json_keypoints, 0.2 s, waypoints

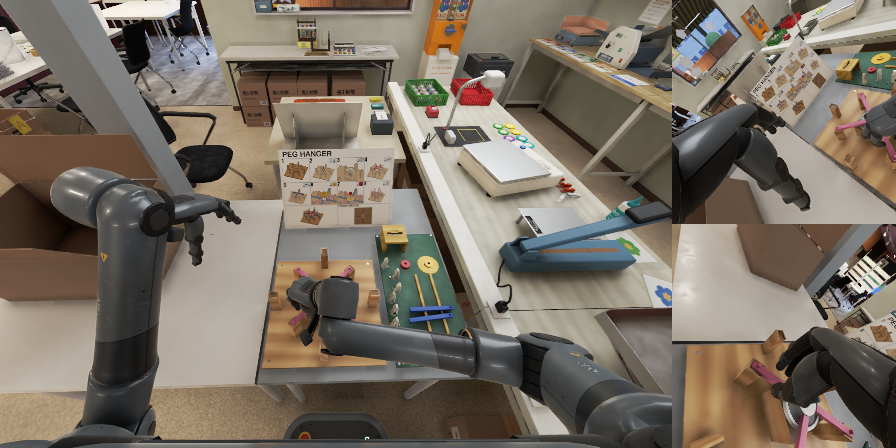R 399 82 117, 0 0 -100, 68 74 0, 20, tips 17 29 124, 25 65 125, 6 65 125, -13 40 66. L 459 254 342, -1 1 -100, -94 34 1, 96, tips 17 13 122, 29 -106 123, 6 -107 125, -18 -107 121. Base. Head 0 49. Camera 129 1 760, 66 0 -75, 0 -100 0
{"right": {"points": [398.8, 82.5, 237.2, 385.6, 67.8, 117.2, 412.3, 96.9, 117.2], "thumb": [16.5, 28.6, 123.9], "index": [25.1, 64.6, 124.9], "middle": [5.6, 64.8, 124.8], "ring": [-13.1, 40.1, 65.6]}, "left": {"points": [460.8, 253.4, 462.0, 404.8, 273.6, 342.8, 514.1, 234.6, 341.3], "thumb": [16.9, 12.6, 122.0], "index": [29.1, -106.0, 123.5], "middle": [5.6, -106.9, 124.6], "ring": [-18.0, -107.0, 121.0]}, "base": [0.0, 0.0, 0.000], "head": [-0.002, 0.848]}

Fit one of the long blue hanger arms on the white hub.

{"right": {"points": [399.9, 42.0, 255.9, 385.7, 27.1, 136.0, 414.4, 54.9, 135.8], "thumb": [16.6, 28.1, 123.9], "index": [24.7, 63.9, 124.8], "middle": [5.6, 65.2, 124.8], "ring": [-13.2, 40.3, 65.9]}, "left": {"points": [460.7, 252.8, 462.3, 404.7, 273.0, 343.0, 514.0, 234.0, 341.5]}, "base": [0.1, 0.0, 0.000]}
